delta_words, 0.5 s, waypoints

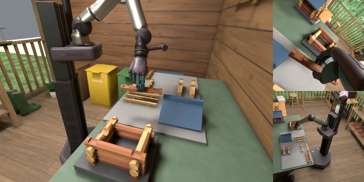R 26 278 586, 0 100 1, -18 1 -98, 21, tips 15 29 124, 23 65 125, 7 65 125, -10 42 56, -22 42 51. Base. Camera 438, 1 45 89, 100 -2 0

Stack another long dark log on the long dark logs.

R left 34 down 13 near 132 cw 7 close 15t502520493i499490497m499489496r500500500l501500501 B500499500
